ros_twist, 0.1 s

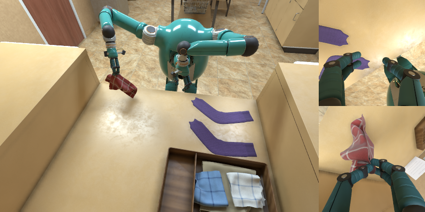R 392 -380 235, 48 14 -87, 59 67 44, 0, tips 0 -4 142, 12 5 145, -12 7 145. L 390 31 187, 9 0 -100, -64 -77 -6, 49, tips 0 34 145, 12 -33 147, -12 -33 147. Base. Camera 1127 88 878, -62 -17 -77, -21 98 -5

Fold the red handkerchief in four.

right_twist: {linear: {x: 0.000, y: 0.000, z: 0.000}, angular: {x: 0.00, y: 0.00, z: 0.00}}
right_gripper: {position: 0.000}
right_thumb: {thumb_x: 0.000, thumb_y: 0.000, thumb_z: 0.000}
right_index: {index_x: 0.000, index_y: 0.000, index_z: 0.000}
right_middle: {middle_x: 0.000, middle_y: 0.000, middle_z: 0.000}
left_twist: {linear: {x: 0.000, y: 0.000, z: 0.000}, angular: {x: 0.00, y: 0.00, z: 0.00}}
left_gripper: {position: 0.050}
left_thumb: {thumb_x: 0.000, thumb_y: 0.000, thumb_z: 0.000}
left_index: {index_x: 0.000, index_y: 0.000, index_z: 0.000}
left_middle: {middle_x: 0.000, middle_y: 0.000, middle_z: 0.000}
cmd_vel: {linear: {x: 0.000, y: 0.000}, angular: {z: 0.00}}
